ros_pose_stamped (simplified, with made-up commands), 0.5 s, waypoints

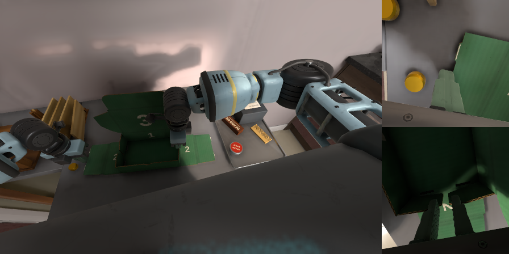R 419 -34 870, 1 6 -100, 99 -15 0, 20. L 465 339 820, 5 0 -100, -11 -99 -1, 0. Base. Head -14 56. Camera 154 -17 1355, 55 -14 -82, -25 -97 0
right_pose: {position: {x: 0.4193, y: -0.0339, z: 0.8704}, orientation: {x: -0.758, y: -0.652, z: -0.022, w: 0.019}}
right_gripper: {position: 0.0197}
left_pose: {position: {x: 0.4646, y: 0.3387, z: 0.8205}, orientation: {x: -0.998, y: 0.053, z: -0.027, w: 0.002}}
left_gripper: {position: 0.0000}
base: {forward: 0.0000, left: 0.0000, turn_left: 0.000}
head: {pan: -0.251, tilt: 0.970}

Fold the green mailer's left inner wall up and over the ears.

right_pose: {position: {x: 0.4192, y: -0.0348, z: 0.8581}, orientation: {x: -0.758, y: -0.652, z: -0.018, w: 0.020}}
right_gripper: {position: 0.0223}
left_pose: {position: {x: 0.4630, y: 0.3120, z: 0.8590}, orientation: {x: -0.990, y: 0.053, z: -0.016, w: -0.133}}
base: {forward: -0.0003, left: -0.0002, turn_left: 0.000}
